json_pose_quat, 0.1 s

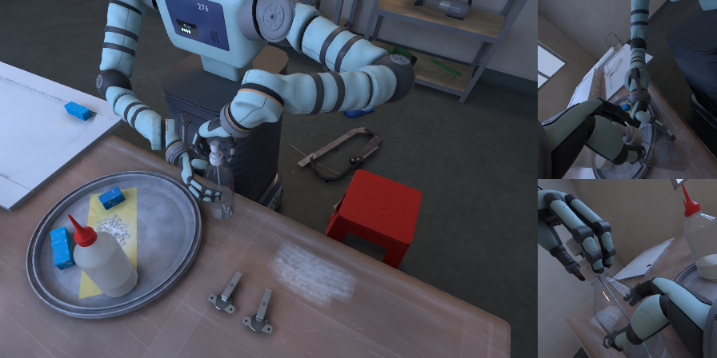R 425 271 118, -30 93 -22, 95 31 -1, 56, tips 13 4 105, 18 72 105, 3 74 105. L 422 267 204, 0 1 -100, -23 97 1, 33, tips 13 -16 104, 20 -62 105, 5 -62 106. Camera 791 563 679, -59 -27 -76, -47 88 5
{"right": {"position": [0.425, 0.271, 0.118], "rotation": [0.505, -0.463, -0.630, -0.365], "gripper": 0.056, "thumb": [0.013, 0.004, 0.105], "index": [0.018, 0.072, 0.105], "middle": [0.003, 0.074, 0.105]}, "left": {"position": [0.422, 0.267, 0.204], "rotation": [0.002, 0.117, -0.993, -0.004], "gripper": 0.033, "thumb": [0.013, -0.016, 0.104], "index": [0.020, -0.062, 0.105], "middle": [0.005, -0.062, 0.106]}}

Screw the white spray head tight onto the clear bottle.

{"right": {"gripper": 0.042, "thumb": [0.014, 0.025, 0.105], "index": [0.017, 0.056, 0.104], "middle": [0.003, 0.066, 0.104]}, "left": {"position": [0.423, 0.266, 0.204], "rotation": [-0.001, 0.342, -0.940, -0.002], "gripper": 0.034, "index": [0.020, -0.061, 0.105]}}
